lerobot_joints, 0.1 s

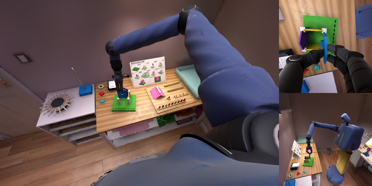R joints 97 29 -113 102 -70 5 4, 739 -107 252, -5 2 -100, -93 38 5, 1, tips 0 -12 176, 15 11 178, -15 12 178. Torso joints 860. Base. Head -22 50. Camera 130 -34 911, 59 -24 -77, -37 -93 0
{"j1.pos": 97.4, "j2.pos": 28.6, "j3.pos": -112.7, "j4.pos": 101.6, "j5.pos": -70.1, "j6.pos": 5.2, "j7.pos": 4.3, "grip.pos": 0, "thumb_x.pos": 0.0, "thumb_y.pos": -11.8, "thumb_z.pos": 176.0, "index_x.pos": 15.2, "index_y.pos": 11.0, "index_z.pos": 178.1, "middle_x.pos": -15.2, "middle_y.pos": 11.7, "middle_z.pos": 177.5, "t1.pos": 860.2, "forward.pos": 0.0, "left.pos": 0.0, "turn_left.pos": 0.0, "pan.pos": -21.9, "tilt.pos": 50.0}

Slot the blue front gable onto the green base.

{"j1.pos": 97.1, "j2.pos": 28.2, "j3.pos": -112.8, "j4.pos": 100.9, "j5.pos": -70.3, "j6.pos": 5.2, "j7.pos": 4.5, "grip.pos": 0, "thumb_x.pos": 0.0, "thumb_y.pos": 1.5, "thumb_z.pos": 170.1, "index_x.pos": 15.2, "index_y.pos": -0.9, "index_z.pos": 173.1, "middle_x.pos": -15.2, "middle_y.pos": 1.7, "middle_z.pos": 173.5, "t1.pos": 860.1, "forward.pos": 0.0, "left.pos": 0.0, "turn_left.pos": 0.0, "pan.pos": -21.9, "tilt.pos": 49.9}
